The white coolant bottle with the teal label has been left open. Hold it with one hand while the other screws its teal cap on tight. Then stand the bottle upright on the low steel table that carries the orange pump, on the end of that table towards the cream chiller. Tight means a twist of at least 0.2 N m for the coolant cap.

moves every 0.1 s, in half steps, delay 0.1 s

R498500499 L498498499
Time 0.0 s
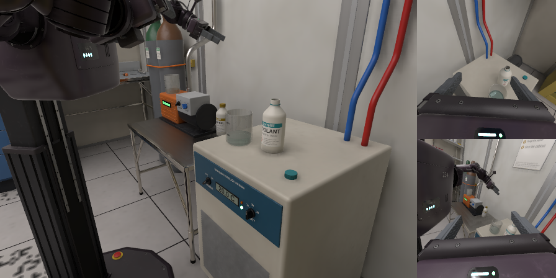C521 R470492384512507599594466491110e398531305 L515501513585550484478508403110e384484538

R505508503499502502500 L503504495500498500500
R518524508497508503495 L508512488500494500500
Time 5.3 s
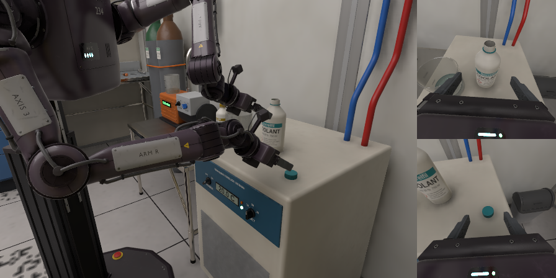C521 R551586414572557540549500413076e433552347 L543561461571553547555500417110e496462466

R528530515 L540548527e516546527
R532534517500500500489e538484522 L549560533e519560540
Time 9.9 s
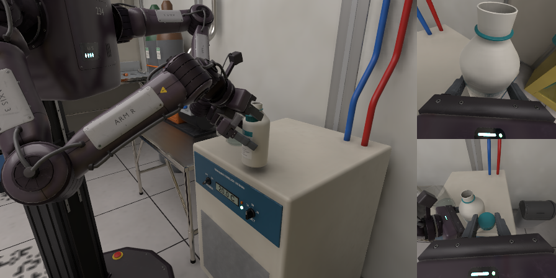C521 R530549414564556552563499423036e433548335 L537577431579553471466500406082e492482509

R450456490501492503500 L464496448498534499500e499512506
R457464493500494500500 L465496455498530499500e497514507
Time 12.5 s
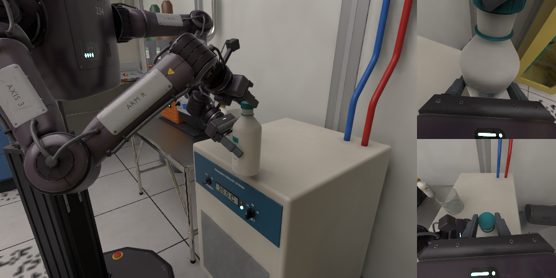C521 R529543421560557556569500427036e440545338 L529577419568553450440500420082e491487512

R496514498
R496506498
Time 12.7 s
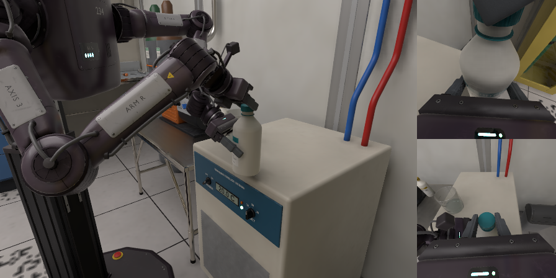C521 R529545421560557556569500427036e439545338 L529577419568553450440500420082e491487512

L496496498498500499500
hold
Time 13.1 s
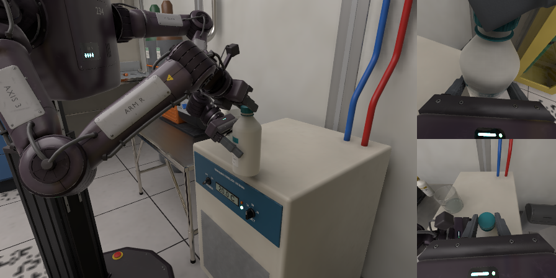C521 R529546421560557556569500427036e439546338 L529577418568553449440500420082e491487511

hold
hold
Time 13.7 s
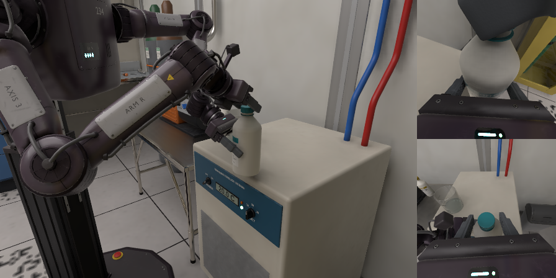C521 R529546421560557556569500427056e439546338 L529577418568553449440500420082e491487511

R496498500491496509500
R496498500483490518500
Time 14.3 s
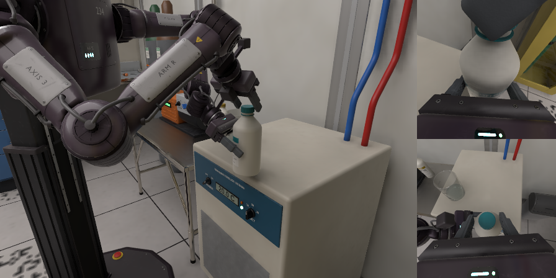C521 R528546422542577549576500435056e455534341 L529577419568553449440500420082e491487512

R492500494466482526500e575336490
R493502492464480525500e563334525
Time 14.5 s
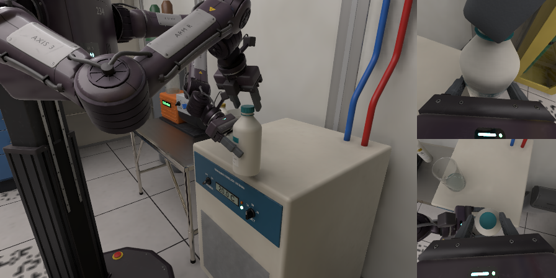C521 R528546422531586541580500440056e465517338 L529577419568553449440500420082e491487512

R494500493462478525500e546346552
R494500495458472525500e533352590
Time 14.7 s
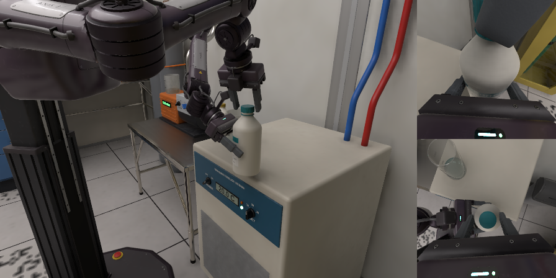C521 R527547421519593530585500447056e472499340 L529577418568553449440500420082e491487512

R492502494453464525500e519360632
R495498491461466517500e502400624
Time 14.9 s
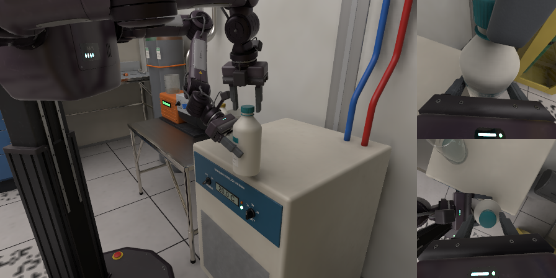C521 R527548421507599515591500458056e476483349 L529577418568553449440500420082e491487512

R499496493477472507500e495448583
R497500492490480502500
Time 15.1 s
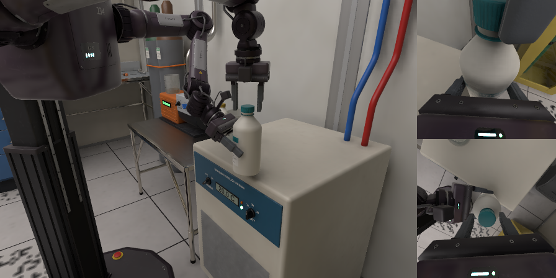C521 R527547420501600503595500469056e476471363 L529577419568553449440500420082e491487512

hold
hold
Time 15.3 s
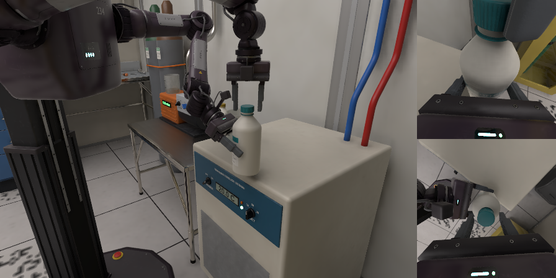C521 R527547420500600500597500475056e476468367 L529577419568553449440500420082e491487511

R496500500500500500500
hold
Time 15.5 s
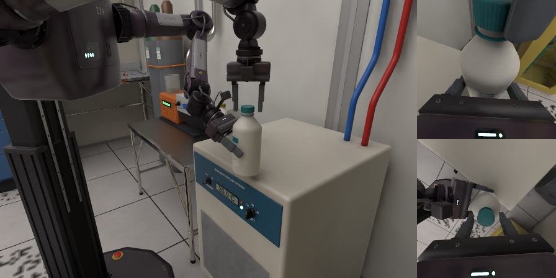C521 R527548419500600500597500475056e476468367 L529577418568553449440500420082e491487511

hold
hold
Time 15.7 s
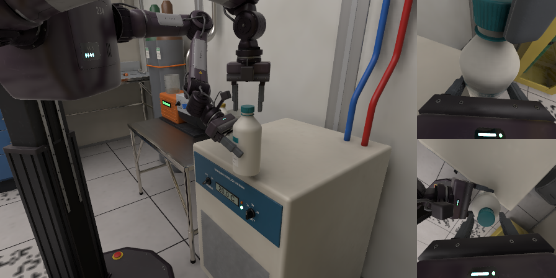C521 R527548420500600500597500475056e476468368 L529577419568553449440500420082e491487511

hold
R495500496
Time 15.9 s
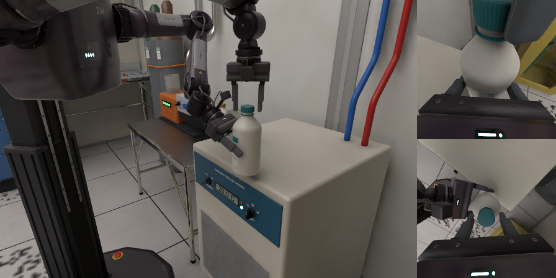C521 R527548420500600500597500475056e476468368 L529577419568553449440500420082e491487512

hold
R495498497
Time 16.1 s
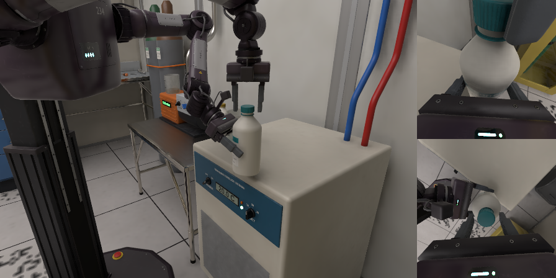C521 R527548419500600500597500475056e476468367 L529577419568553449440500420082e491487511

hold
hold
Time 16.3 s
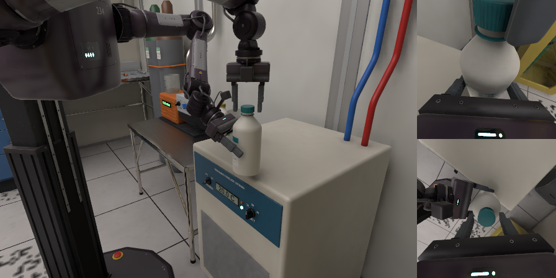C521 R527548419500600500597500475056e476468367 L529577419568553449440500420082e491487511

R497498501e498492514
R498498504500500500460
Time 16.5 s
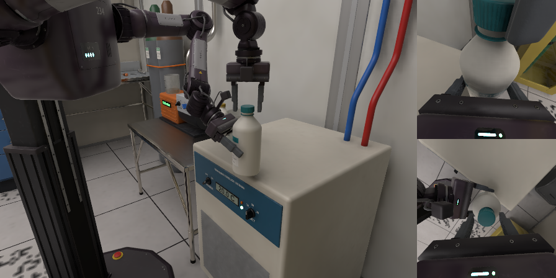C521 R527548419500600500597500475056e476468367 L529577419568553449440500420082e491487511

R497498503500500500460
R496498498500500500460
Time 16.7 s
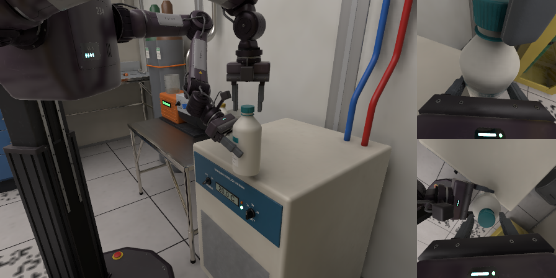C521 R527548420500600500597500475056e475467368 L529577419568553449440500420082e491487512

hold
hold
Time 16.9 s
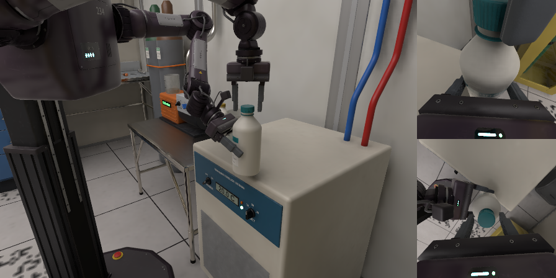C521 R527548420500600500597500475051e475467369 L529577419568553449440500420082e491487512

R496498498500500500460
R496498498500500500490
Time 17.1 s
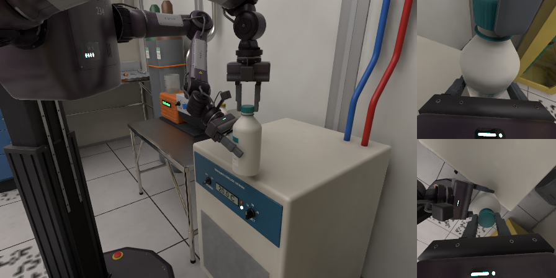C521 R527548420500600500597500475036e475467369 L529577419568553449440500420082e491487512

R496498500501500498490
R496498498501506498490
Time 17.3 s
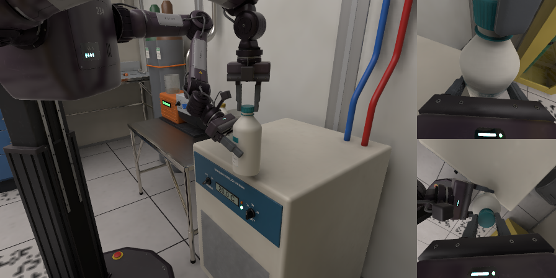C521 R527548420500600500597500475036e475467369 L529577419568553449440500420082e491487512

R496500498500532500500e498494510
R496500498500560500500e494482513
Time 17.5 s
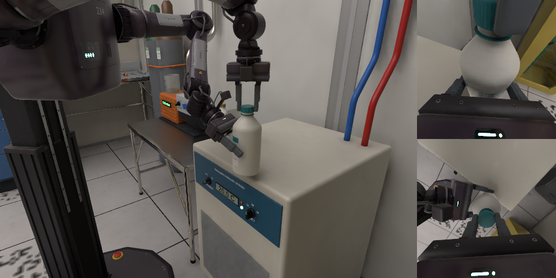C521 R527548420500600500595500470036e475467368 L529577419568553449440500420082e491487512

R496498498500584500500e492478512
R496498500500600500500e492480512
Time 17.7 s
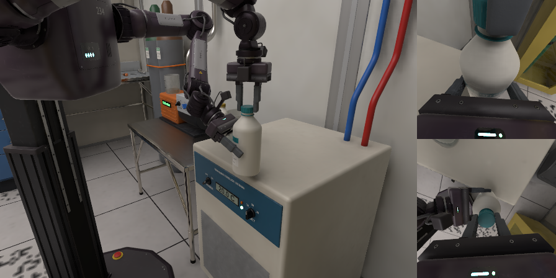C521 R527548420500600500584500445036e475465369 L529577419568553449440500420082e491487512

R496498498500608500500e494484513
R495500497500608500500e497492507
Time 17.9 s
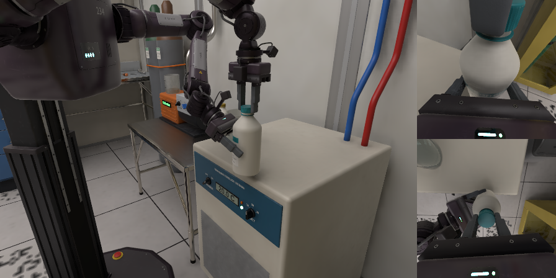C521 R527548420500600500556500417036e474462370 L529577419568553449440499420082e491487512

R495500497500608500500e500500504
R496500498500608500500e501504507
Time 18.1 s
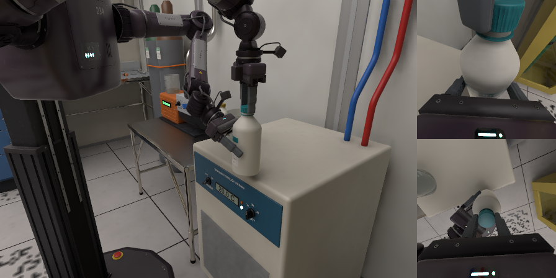C521 R527548420500600500518500402036e473460370 L529577419568553449440500420082e491487512

R496500498500608500500e501506507
R496498500500608500500e502508505
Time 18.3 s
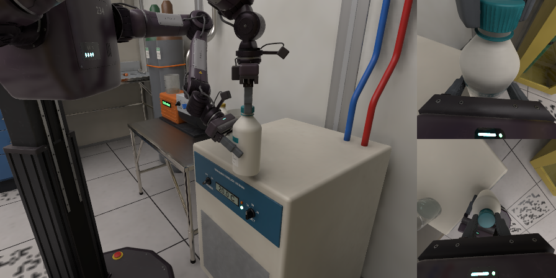C521 R527548420500600500476500403036e473460370 L529577419568553449440500420082e491487511

R496498500500608500500e501506507
R496500500500608500500e500506504 L496496498501500498500
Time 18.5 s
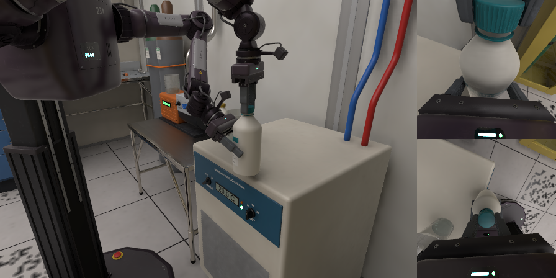C521 R527548420500600499439500421036e473460370 L529577419568553449440499420082e491487512

R496500498501608498500e503508503
R496500498501608498500e503508503
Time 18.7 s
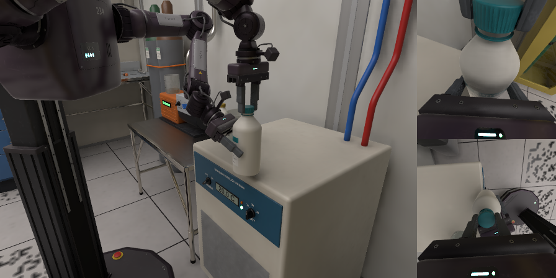C521 R527548420500600499412500452036e473461371 L529577419568553449440499420082e491487512

R496500498502608501500e502506505
R496500498502608501500e501504507
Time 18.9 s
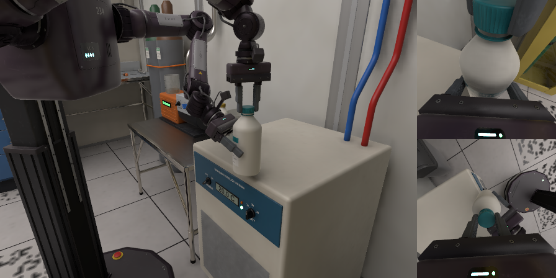C521 R527548420500600499400500491036e473461370 L529577419568553449440500420082e491487511

R496500500501608498500e502506505
R496498500501608498500e503508503
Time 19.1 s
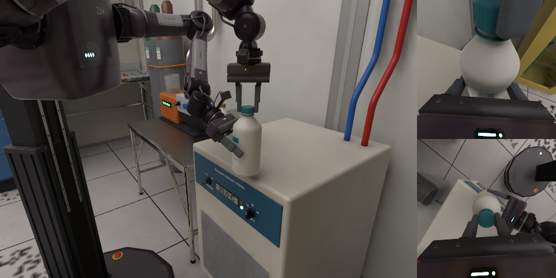C521 R527548420500600499405500533036e473461370 L529577419568553449440499420082e491487512

R496500498500608500500e502508505
R496500498500606500500e501504507
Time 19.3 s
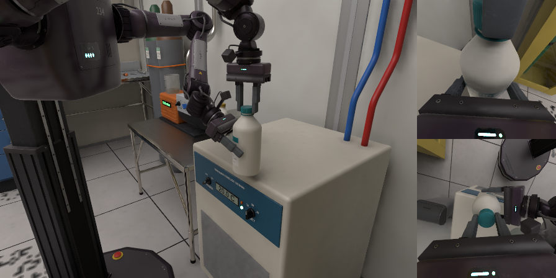C521 R527548420500600499427500568036e473461370 L529577419568553449440499420082e491487512

R498500499501600498500e503508503
R496500498501592498500
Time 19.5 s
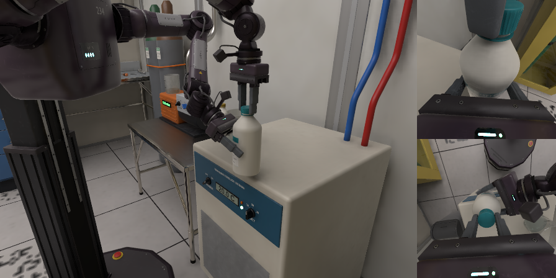C521 R527548420500600499459500591036e473461370 L529577419568553449440499420082e491487512

R496500498500576500500
R496500498500560500500e502508505
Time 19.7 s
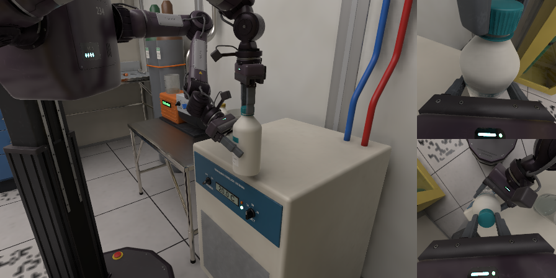C521 R527548420500600499491500600036e474463370 L529577419568553449440499420082e491487512

R498498499501546498500e498496508
R496498498501536498500
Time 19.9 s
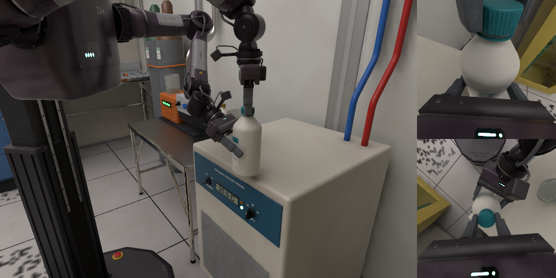C521 R527549420500600500511501599036e474463370 L529577419567553448440499420082e491487512

R496498498500524500500
R498498499500514500500
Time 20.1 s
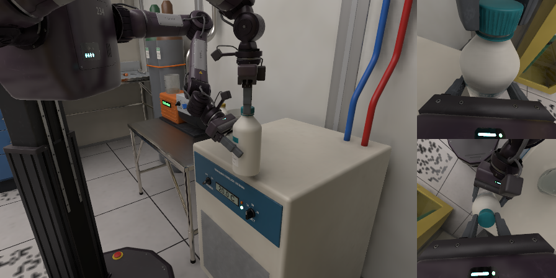C521 R527549420500600500522500598036e474463370 L529577419567553448439499420082e491487512

R498498499501510498500
R496498498501508498500
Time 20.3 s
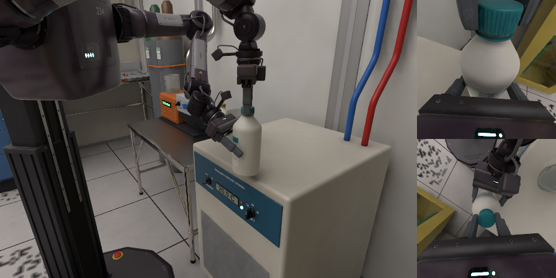C521 R527548420500600499526501597036e474463370 L529577419567553448439499420082e491487512

R496498498500508500500
R496498498500510500500
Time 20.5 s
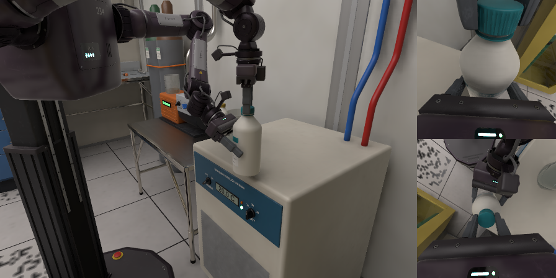C521 R527548420500600499527501596036e474463369 L529577418567553448439499421082e491487512

R496498498500500500500 L496496500500500500500
hold
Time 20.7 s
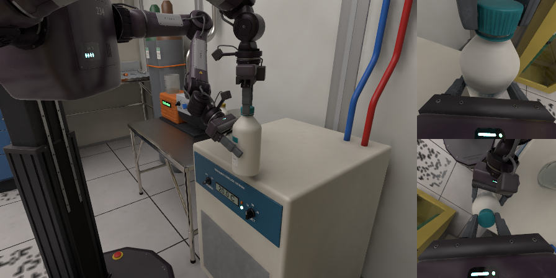C521 R527549420500600499529501596036e474464370 L529577418566553447438499421082e491487512

L498496499
L498496499501498498500
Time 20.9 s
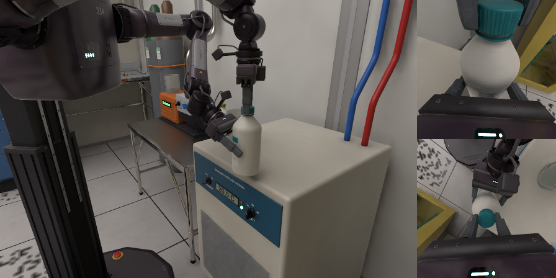C521 R527548420499600499528501596036e474464370 L529577418567553448439499421082e490487512

hold
R495498497500500500534
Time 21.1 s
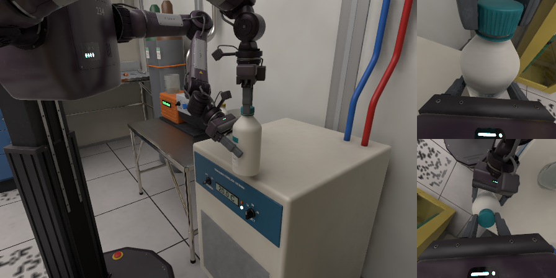C521 R527549420500600499527501596036e474464370 L529577418567553448439499421082e491487512

hold
hold
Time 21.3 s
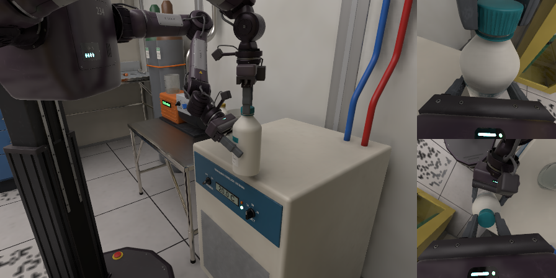C521 R527548420500600499527501596036e474464370 L529577418567553448439499421082e491487512

R496498498
L496496498
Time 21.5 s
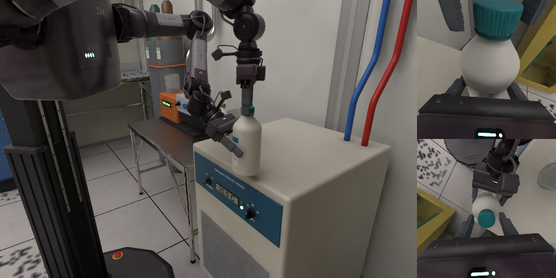C521 R527548420500600499527501596063e474464370 L529577418567553448439499420082e491487512

hold
hold
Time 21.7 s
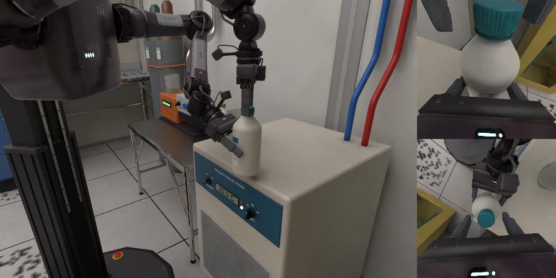C521 R527548420499600499527501596070e474464370 L529577418567553448439499420082e491487512

R495482497
R495462496501500498500e492478503 L496496500
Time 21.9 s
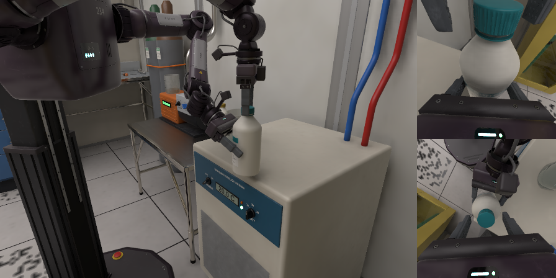C521 R527548420499600499528501596070e474464370 L529577418567553448439499420082e491487512

R491450481503494493503e488462473 L489494515498496499500e490508517
R485448460505486489505 L480492535498490499500e475520539
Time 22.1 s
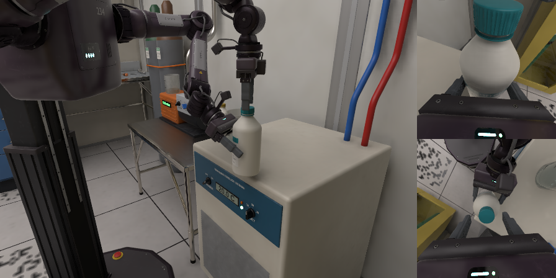C521 R527543419501600500527500596070e473461369 L529577419567553449440499420082e491487512

R481458441506480483500 L468492556500484500500e459534560
R477474430506476478507 L459490576500478500500e442542573
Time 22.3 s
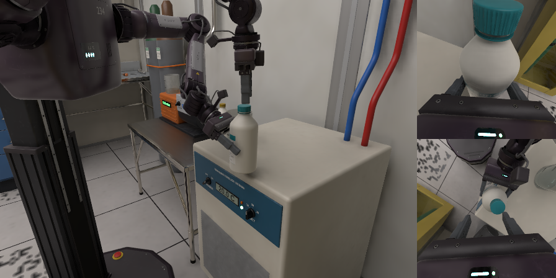C521 R526538414506600502520497598070e471456362 L526577424570553452444499417082e488489516

R477482430506474478500 L455492589499474497500e428546575
R480482434506474478500 L456490596499470497500e423544568
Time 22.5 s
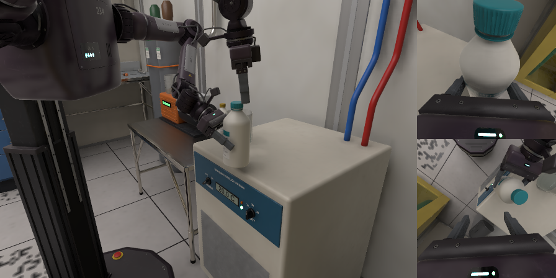C521 R523536406514599505510493599077e468453349 L521576433574553459452499412082e481494524

R483484441504472478500 L457494599500468500500e427536554
R486486449501472478504 L457494599500466500500e436532539
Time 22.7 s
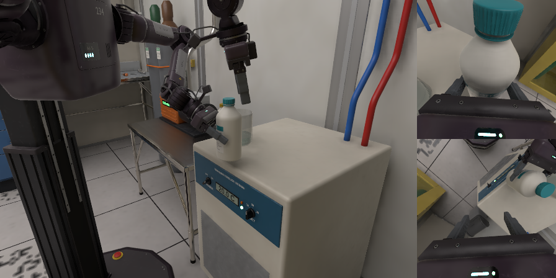C521 R522534399522597509499491600077e464452337 L517575444578553468463499407082e473499532

R488490459498472481500 L460494596499464497500e445534528
R492490470495472482500 L465494592499464497500e451532521
